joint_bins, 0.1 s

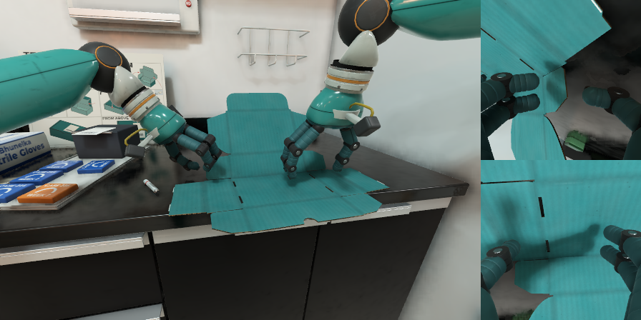R joints 82 58 -66 100 76 -78 -39, 539 -171 40, 24 6 -97, -16 99 2, 87, tips 0 -52 146, 12 52 147, -12 51 147. L joints 62 32 -29 78 75 -79 -92, 576 46 28, 13 -61 -78, 67 64 -38, 40, tips 0 29 129, 12 -28 130, -12 -28 130. Torso joints 470. Base. Head -3 20. Camera 201 -5 180, 94 -5 -34, -6 -100 0

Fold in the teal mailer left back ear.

131 124 127 111 137 119 118 175 128 128 128 128 128 128 128 128 128 134 126 122 124 122 122 139 80 128 128 128 128 128 128 128 128 128 128 128 128 128 128 128
